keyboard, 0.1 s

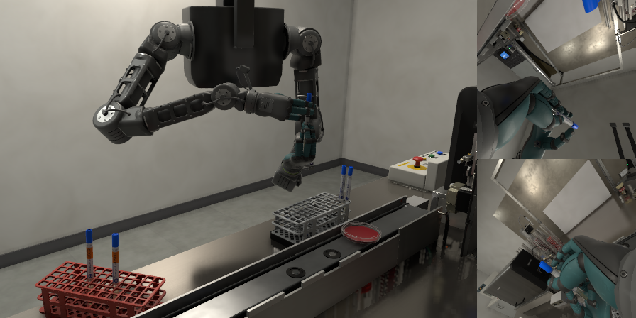R 187 183 1144, 88 20 44, 44 4 -90, 25, tips 15 27 125, 23 66 126, 7 67 125, -10 42 58. L 192 240 1146, 1 -100 -8, -21 -8 97, 3, tips 15 -34 124, 23 -52 125, 6 -52 125, -10 -43 56. Base. Camera 1398, 0 28 96, 100 -1 0

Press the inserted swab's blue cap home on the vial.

R> z2 thumb 0 1 1 L> x3
